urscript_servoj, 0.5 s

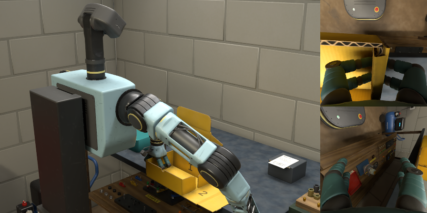R joints 21 70 -78 73 159 -49 -136, 320 -334 779, 16 75 -64, 14 62 77, 112, tips 19 -66 131, 19 66 131, -19 66 131, -19 -66 131. L joints 56 33 -88 99 59 -79 -21, 402 91 855, 0 0 -100, 0 100 0, 3, tips 19 12 106, 19 -7 104, -19 -8 104, -19 10 104. Torso joints 799. Base. Camera -670 -1120 1669, 64 71 -30, 74 -67 -1
servoj([0.3698, 1.2214, -1.3535, 1.2770, 2.7797, -0.8478, -2.3691]) # right
rq_move(0) # right
set_thumb([0.019, -0.066, 0.131]) # right
set_index([0.019, 0.066, 0.131]) # right
set_middle([-0.019, 0.066, 0.131]) # right
set_ring([-0.019, -0.066, 0.131]) # right
servoj([0.9720, 0.5716, -1.5337, 1.7285, 1.0233, -1.3702, -0.3702]) # left
rq_move(249) # left
set_thumb([0.019, 0.012, 0.106]) # left
set_index([0.019, -0.007, 0.104]) # left
set_middle([-0.019, -0.008, 0.104]) # left
set_ring([-0.019, 0.010, 0.104]) # left
set_torso([0.799])
set_base([0.000, 0.000, 0.0000])

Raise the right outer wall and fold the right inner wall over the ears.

servoj([0.3256, 1.2163, -1.2909, 1.3238, 2.7273, -0.8052, -2.3207]) # right
set_thumb([0.019, -0.065, 0.131]) # right
servoj([0.9564, 0.5677, -1.5461, 1.7089, 1.0106, -1.3482, -0.3769]) # left
rq_move(255) # left
set_thumb([0.019, 0.005, 0.101]) # left
set_index([0.019, 0.004, 0.097]) # left
set_middle([-0.019, 0.003, 0.096]) # left
set_ring([-0.019, -0.003, 0.096]) # left
set_torso([0.798])
set_base([0.000, 0.000, 0.0002])
